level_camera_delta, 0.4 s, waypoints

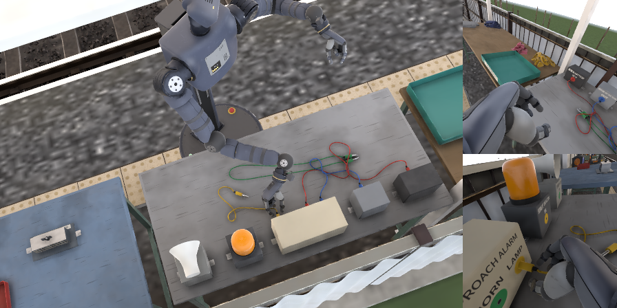R 32 1886 561, 27 71 -66, -93 0 -38, 14, tips 15 26 124, 15 67 125, 7 43 73, -10 41 64, -22 40 57. L 309 1668 1162, -6 67 -74, -100 0 9, 13, tips 15 -27 124, 15 -67 125, 7 -44 74, -10 -40 66, -21 -39 60. Base. Camera 1930, -8 91 40, 100 9 0

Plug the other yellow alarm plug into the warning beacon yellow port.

R499500503500500500499t500501500i500500500m500500500r500500502l500500500 L500500499500500501499t500500500i499499500m500500500r500500499l500500500 B500500500
